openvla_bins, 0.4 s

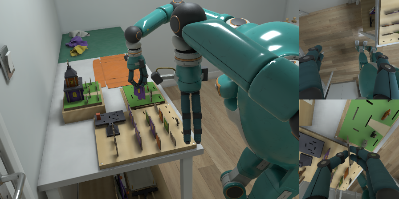R -50 -65 1222, 8 87 48, 74 -38 56, 0, tips 0 -8 145, 12 7 147, -12 8 146. L 94 47 650, 7 87 48, 1 -48 88, 126, tips 0 75 145, 12 -74 147, -12 -74 147. Base. Camera 631, -7 -88 -48

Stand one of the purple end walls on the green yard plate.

121 112 154 126 80 99 0 128 128 128 128 128 128 128 128 128 128 128 128 128 128 128 255 128 128 128 128 128 128 128 128 128 128 128 128
